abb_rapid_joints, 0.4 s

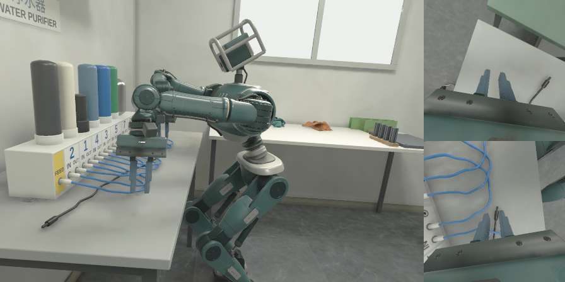R joints 107 2 -97 90 -69 99 16, 368 21 96, -9 -26 -96, -94 34 -1, 20. L joints 103 66 -98 67 -101 92 -99, 504 569 96, 7 25 -97, 99 -16 3, 20. Torso joints 256. Base. Camera 550 1190 363, -32 -92 -23, -95 31 7
T_ROB_R: MoveAbsJ [107.3,2.3,-96.9,90.4,-68.7,99.4,16.0], vmax, fine, tool0;
T_ROB_R: g_MoveTo 20.3;
T_ROB_L: MoveAbsJ [103.4,66.0,-97.7,67.3,-101.1,92.3,-99.3], vmax, fine, tool0;
T_ROB_L: g_MoveTo 20.3;
Set_torso [255.9];
Set_base [0.0,0.0,0.0];

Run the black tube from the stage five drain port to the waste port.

T_ROB_L: MoveAbsJ [103.4,65.9,-97.7,67.2,-101.1,92.3,-99.3], vmax, fine, tool0;
Set_base [5.9,47.8,-6.2];
